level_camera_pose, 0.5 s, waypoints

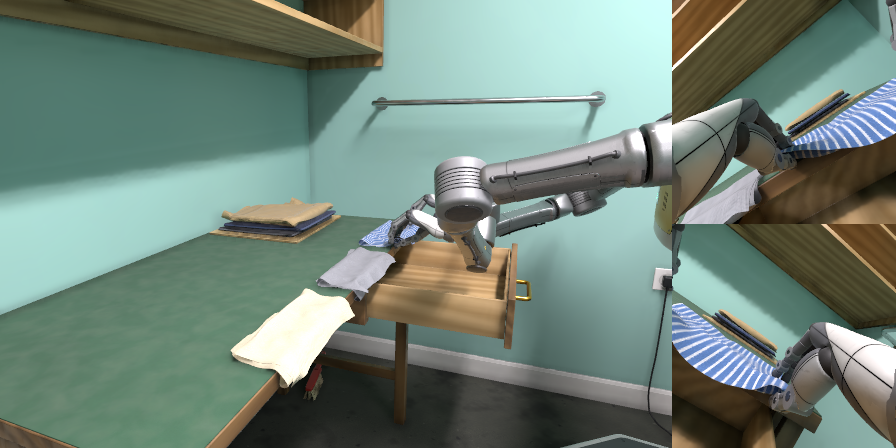R 242 349 1394, -72 65 26, -61 -76 22, 21, tips 13 14 134, 25 50 134, 7 52 135, -11 51 131. L 160 349 1192, -70 64 31, 59 76 -26, 4, tips 16 -34 136, 26 -54 136, 6 -54 136, -11 -52 131. Base. Camera 1171, 0 25 97, 100 1 0
R561587598428565526439424522021t500500500i500500500m500500500r500500500 L540587548430564531559576474004t500500500i500500500m500500500r500500500 B500500500

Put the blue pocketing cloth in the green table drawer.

R560587598428565526439424522000t508558480i492478488m499486493r500501500 L540587548430564531559576474000t507449472i491527485m499515492r500501500
